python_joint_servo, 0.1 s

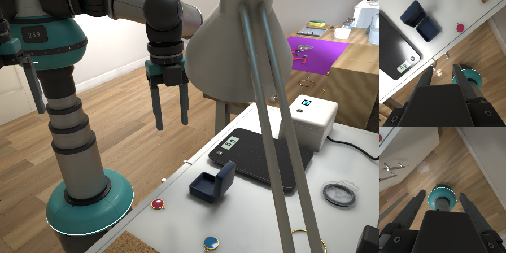R joints 86 12 -72 90 -94 107 -104, 400 30 188, 0 0 -100, 0 -100 0, 80. L joints 63 59 -48 90 74 -106 34, 431 343 138, 2 1 -100, 19 -98 -1, 46. Torso joints 211. Camera 978 299 457, -84 13 -52, 17 99 -3
right.servo_j([1.498, 0.211, -1.262, 1.562, -1.648, 1.864, -1.812])
right.gripper.move(0.080)
left.servo_j([1.095, 1.031, -0.844, 1.567, 1.300, -1.855, 0.599])
left.gripper.move(0.046)
torso.move(0.211)

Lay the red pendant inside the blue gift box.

right.servo_j([1.498, 0.211, -1.261, 1.561, -1.648, 1.864, -1.814])
left.servo_j([1.111, 0.884, -0.884, 1.407, 1.194, -1.792, 0.644])
